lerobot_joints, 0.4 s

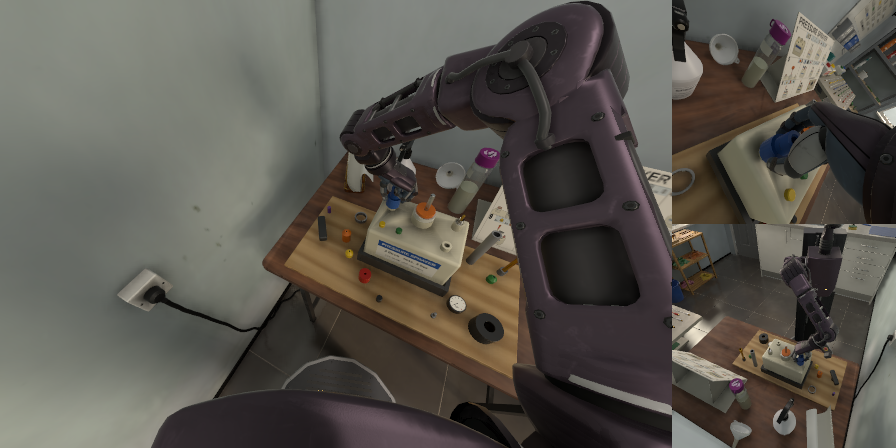R joints 116 -1 -143 80 110 -80 147, 531 -86 194, -1 0 -100, 8 -100 0, 29, tips 13 18 104, 20 60 105, 5 60 105, -8 36 47, -18 35 43. Torso joints 649. Base. Camera 125 8 611, 59 8 -80, 12 -99 0
{"j1.pos": 115.6, "j2.pos": -0.6, "j3.pos": -143.0, "j4.pos": 79.9, "j5.pos": 110.4, "j6.pos": -80.2, "j7.pos": 146.5, "grip.pos": 36, "thumb_x.pos": 12.8, "thumb_y.pos": 18.3, "thumb_z.pos": 104.4, "index_x.pos": 20.0, "index_y.pos": 60.2, "index_z.pos": 105.4, "middle_x.pos": 5.3, "middle_y.pos": 59.6, "middle_z.pos": 105.2, "ring_x.pos": -8.3, "ring_y.pos": 36.2, "ring_z.pos": 47.0, "little_x.pos": -18.3, "little_y.pos": 34.8, "little_z.pos": 42.8, "t1.pos": 648.8, "forward.pos": 0.0, "left.pos": 0.0, "turn_left.pos": 0.0}

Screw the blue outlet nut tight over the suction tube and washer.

{"j1.pos": 118.9, "j2.pos": 2.2, "j3.pos": -142.9, "j4.pos": 90.0, "j5.pos": 100.3, "j6.pos": -72.5, "j7.pos": 140.7, "grip.pos": 45, "thumb_x.pos": 12.8, "thumb_y.pos": 14.3, "thumb_z.pos": 104.4, "index_x.pos": 20.0, "index_y.pos": 63.2, "index_z.pos": 105.4, "middle_x.pos": 5.3, "middle_y.pos": 63.6, "middle_z.pos": 105.1, "ring_x.pos": -8.3, "ring_y.pos": 36.4, "ring_z.pos": 46.7, "little_x.pos": -17.7, "little_y.pos": 34.0, "little_z.pos": 43.4, "t1.pos": 648.8, "forward.pos": 0.0, "left.pos": 0.0, "turn_left.pos": 0.0}
